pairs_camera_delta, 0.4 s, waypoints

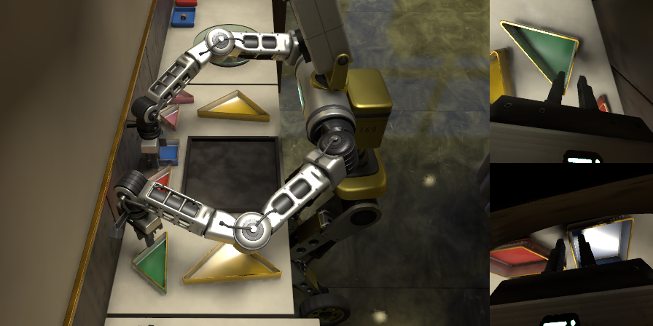R -276 -7 1443, 0 67 74, -3 -74 67, 24. L -257 195 1201, 0 68 73, -77 -47 44, 24. Base. Camera 1085, 0 -68 -74

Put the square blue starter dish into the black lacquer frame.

R: position x=+0 y=-4 z=-4 rotation rx=+0.0 ry=+0.3 rz=+0.3 grip=-24 | L: position x=+1 y=+0 z=-1 | base forward=+0 left=+0 turn_left=+0.0
